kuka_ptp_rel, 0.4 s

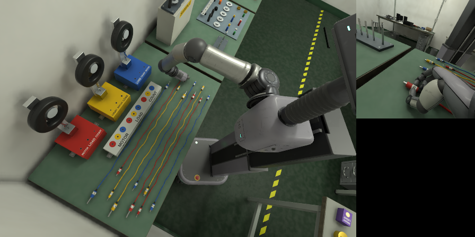R joints 98 23 -16 75 -15 -63 -160, 295 -435 -1, -24 -47 -85, -89 45 1, 2, tips 14 27 90, 16 47 91, 5 36 60, -8 34 53. Torso joints 813. Base. Camera 474 205 891, -15 -36 -92, -99 -2 17

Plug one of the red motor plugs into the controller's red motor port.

PTP_REL {A1 0.23, A2 -0.03, A3 -0.08, A4 0.24, A5 -0.03, A6 0.02, A7 0.01}
GRIP(0.0)
SET_thumb({thumb_x -0.1, thumb_y 1.1, thumb_z -0.5})
SET_middle({middle_x 0.0, middle_y 0.1, middle_z -3.8})
SET_ring({ring_x 0.0, ring_y 0.0, ring_z -1.6})
